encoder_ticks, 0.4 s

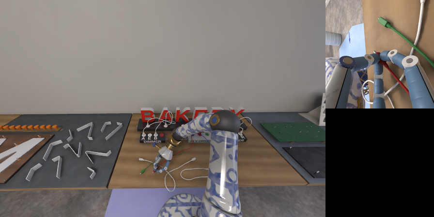R joints 21 46 34 113 19 57 43, 357 184 33, -50 56 -66, 44 -49 -75, 6, tips 0 -9 143, 11 3 145, -12 4 145. Torso joints 522. Base. Camera 28 149 715, 82 -2 -58, -2 -100 0
2292,2567,2435,3330,2266,2701,2539,6,0,-9,143,11,3,145,-12,4,145,522,0,0,2048

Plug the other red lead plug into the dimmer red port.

2314,2524,2465,3332,2270,2740,2564,0,0,-8,143,2,1,141,-3,3,141,523,0,0,2048
